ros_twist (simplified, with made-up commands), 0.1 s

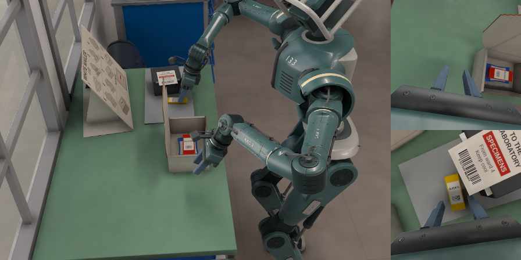R 479 -249 894, 35 -3 -94, -10 -99 0, 55. L 437 250 966, 50 -10 -86, -4 -99 9, 34. Base. Camera 462 1377 2044, -2 -77 -64, -100 5 -3

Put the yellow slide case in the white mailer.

right_twist: {linear: {x: 0.019, y: -0.001, z: -0.052}, angular: {x: 0.02, y: -0.03, z: -0.01}}
right_gripper: {position: 0.052}
left_twist: {linear: {x: 0.000, y: 0.000, z: 0.000}, angular: {x: 0.00, y: 0.00, z: 0.00}}
left_gripper: {position: 0.034}
cmd_vel: {linear: {x: 0.000, y: 0.000}, angular: {z: 0.00}}
